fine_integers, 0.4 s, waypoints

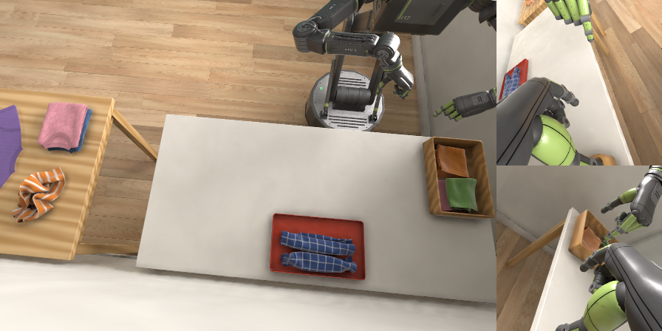R 422 -95 201, 21 2 -98, 16 99 5, 55, tips 15 -1 124, 15 94 125, 6 44 75, -10 40 66, -21 39 60. L 484 117 201, 0 0 -100, -18 98 0, 55, tips 15 1 125, 15 -94 126, 6 -44 74, -10 -40 66, -21 -39 59. Base. Camera 1046 -586 1125, -29 -3 -96, -10 99 0
42153,-9451,20120,2451,29230,521,5509,1504,-102,12407,1503,9430,12531,646,4385,7467,-1007,4015,6612,-2146,3935,5973,48404,11680,20064,-2783,31258,59,5508,1485,102,12451,1538,-9439,12567,603,-4373,7438,-964,-4044,6586,-2149,-3898,5919,0,0,0

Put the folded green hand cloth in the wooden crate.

42238,-9443,20080,2457,29243,511,5481,1505,-91,12409,1507,9450,12528,633,4357,7395,-1023,4033,6557,-2118,3936,5988,48479,11679,20027,-2778,31269,54,5474,1493,91,12454,1542,-9460,12565,599,-4395,7446,-966,-4050,6594,-2130,-3890,5916,-4725,-2351,-5
